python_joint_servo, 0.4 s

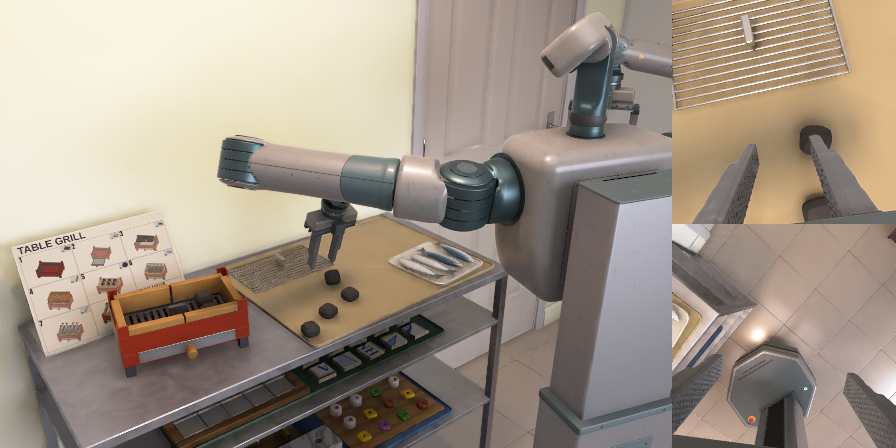R joints 120 67 -90 132 -62 102 -72, 394 -331 369, 0 0 -100, -64 -77 0, 128. L joints 100 58 -122 120 -119 65 86, 579 355 94, 32 9 -94, 27 -96 0, 54. Torso joints 789. Base. Camera -904 812 873, 87 -29 -40, -32 -95 -1
right.servo_j([2.102, 1.170, -1.577, 2.305, -1.090, 1.785, -1.260])
right.gripper.move(0.128)
left.servo_j([1.753, 1.017, -2.128, 2.101, -2.073, 1.130, 1.506])
left.gripper.move(0.054)
torso.move(0.789)
base.move(0.000, 0.000, 0.000)

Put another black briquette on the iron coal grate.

right.servo_j([2.101, 1.170, -1.578, 2.304, -1.091, 1.784, -1.261])
left.servo_j([1.619, 1.042, -2.141, 2.266, -2.543, 1.102, 1.621])
